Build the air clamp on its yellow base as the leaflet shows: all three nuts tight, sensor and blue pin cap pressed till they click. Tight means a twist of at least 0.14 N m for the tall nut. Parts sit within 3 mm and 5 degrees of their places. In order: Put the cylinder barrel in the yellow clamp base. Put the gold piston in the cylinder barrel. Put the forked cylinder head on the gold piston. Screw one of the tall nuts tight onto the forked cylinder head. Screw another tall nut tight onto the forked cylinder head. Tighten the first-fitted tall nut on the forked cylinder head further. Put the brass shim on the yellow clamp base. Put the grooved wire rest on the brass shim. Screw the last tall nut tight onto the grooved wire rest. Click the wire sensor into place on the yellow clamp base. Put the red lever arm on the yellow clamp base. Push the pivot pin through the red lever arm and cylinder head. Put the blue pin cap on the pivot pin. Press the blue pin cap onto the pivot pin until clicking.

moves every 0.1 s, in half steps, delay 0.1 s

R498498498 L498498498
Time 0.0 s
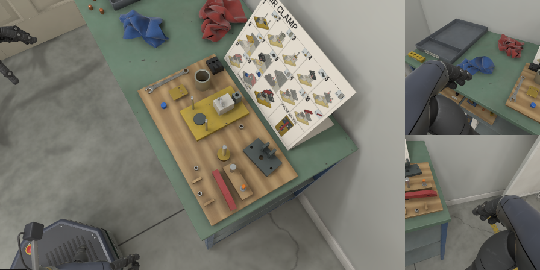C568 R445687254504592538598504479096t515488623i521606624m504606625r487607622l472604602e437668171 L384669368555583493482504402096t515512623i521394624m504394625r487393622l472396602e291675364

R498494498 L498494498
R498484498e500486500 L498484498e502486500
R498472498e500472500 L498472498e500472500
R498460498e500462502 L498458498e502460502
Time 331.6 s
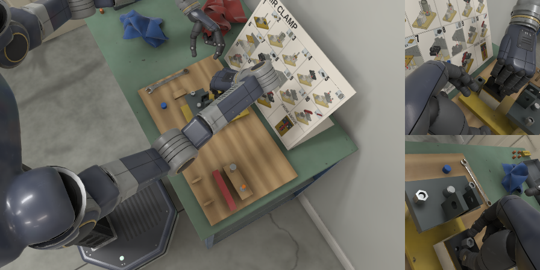C568 R510736375503600506413500550009t515530624i515564626m506544571r490540565l478540558e477689312 L497722407490564424401500514053t515487625i524419626m507419626r490460566l479461559e405681424

R498500498m500500502l501499501
Rm500500502
hold
R496500499
Rm500500501
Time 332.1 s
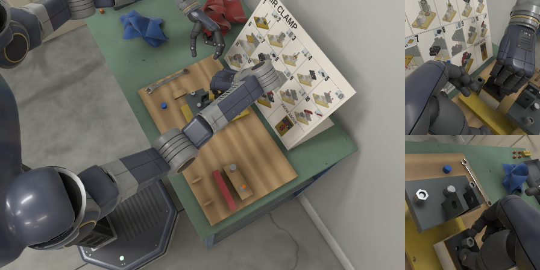C568 R510736375503600506413500550009t515530624i515564626m507544574r490540566l479539560e477689312 L497722407490564424401500514053t515487625i524419626m507419626r490460566l479461559e405681424

R498498498
hold
hold
R499498496502502500500t501504500i501494500
R499498496502504500500
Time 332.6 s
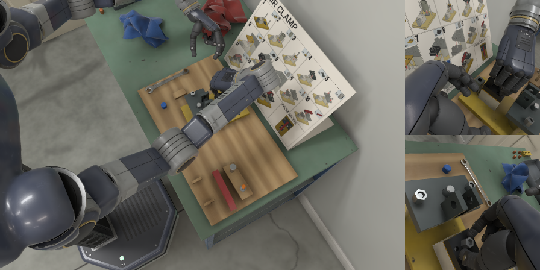C568 R510736376503600506413500550008t515530624i515563626m507544574r490540566l479539560e477689312 L497722407490564424401500514053t515487625i524419626m507419626r490460566l479461559e405681424

Ri500494500
R498498498500508500500t500503500i500499499
R498500498500538500500t500501500i501496499
R498500498500570500500t501507498i502490497m500500498r500500498l500500498
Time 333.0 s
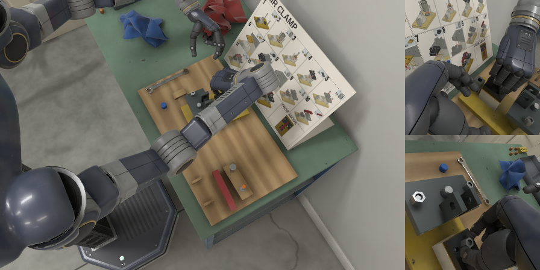C568 R510736376503600506418499557003t515533624i516559626m507544574r490540566l479539560e477690312 L497722407490564424401500514053t515487625i524419626m507419626r490460566l479461559e405681424

R497500496500590500500t501513496i502485495m500500497r500500497l500500497
R496500497500600500500t502515495i503484494m500500497l501500497
R496500497500606500500t502515495i502484494m500500497r500500497l501500497
R498498498500606500500t503515495m500500497r500500497e427542474
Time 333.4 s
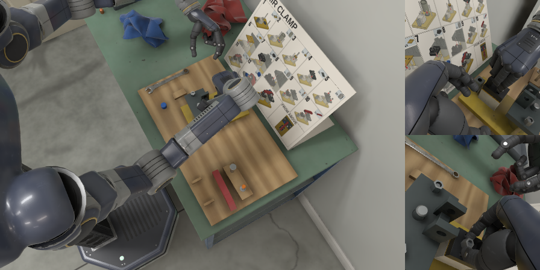C568 R510736376506600502474500597001t514534624i517557625m507544571r490540563l479539557e463705304 L497722407490564424401500514053t515487625i524419626m507419626r490460566l479461559e405681424

R498498498500574500500t504515495m500500497l500500498
R498498498500530498500i503484494m500500497r500500497l500500498
hold
Rm500500497r500501497l500501498
